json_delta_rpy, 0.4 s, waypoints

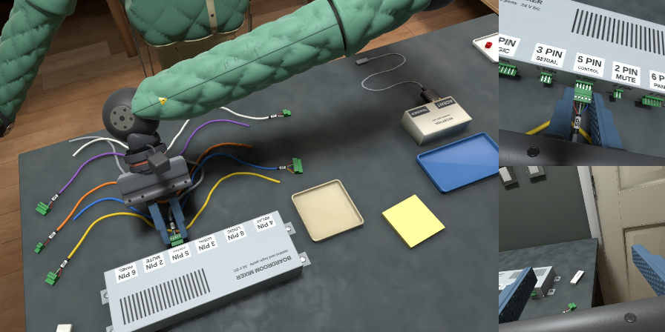R 675 -459 207, 96 26 -7, 26 -97 1, 110. L 774 -141 36, 70 8 -71, 11 -99 0, 19. Camera 1084 -63 644, -55 11 -83, 25 97 -4

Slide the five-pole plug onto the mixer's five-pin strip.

{"right": {"position": {"x": 0.0, "y": -0.2, "z": -0.1}, "rotation": {"roll": 0.0, "pitch": 0.0, "yaw": -0.1}}, "left": {"position": {"x": 5.2, "y": 0.4, "z": -0.4}, "rotation": {"roll": 0.0, "pitch": -0.1, "yaw": 0.0}, "grip": 0.00}}
